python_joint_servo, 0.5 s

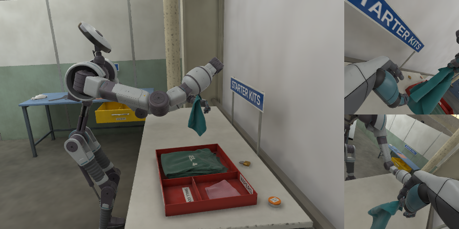R joints 90 20 -45 68 105 -104 -68, 754 -32 1176, -8 16 -98, -47 86 18, 0, tips 19 56 150, 30 68 153, 6 68 153. L joints 50 23 -12 82 90 -67 17, 789 108 1013, -24 -91 -34, -97 26 0, 48, tips 21 -24 153, 30 -92 155, 6 -92 155. Torso joints 509. Base. Camera 533 -1687 1539, 2 96 -29, 100 -3 -4
right.servo_j([1.578, 0.350, -0.786, 1.187, 1.840, -1.821, -1.185])
right.gripper.move(0.000)
right.move_thumb(0.019, 0.056, 0.150)
right.move_index(0.030, 0.068, 0.153)
right.move_middle(0.006, 0.068, 0.153)
left.servo_j([0.871, 0.398, -0.207, 1.428, 1.573, -1.164, 0.288])
left.gripper.move(0.048)
left.move_thumb(0.021, -0.024, 0.153)
left.move_index(0.030, -0.092, 0.155)
left.move_middle(0.006, -0.092, 0.155)
torso.move(0.509)
base.move(0.000, 0.000, 0.000)

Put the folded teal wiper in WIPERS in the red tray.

right.servo_j([1.669, 0.352, -0.957, 1.107, 1.986, -1.868, -1.361])
right.move_thumb(0.024, 0.074, 0.142)
right.move_index(0.030, 0.054, 0.147)
right.move_middle(0.006, 0.062, 0.150)
left.servo_j([0.933, 0.384, -0.230, 1.351, 1.631, -1.262, 0.217])
torso.move(0.508)
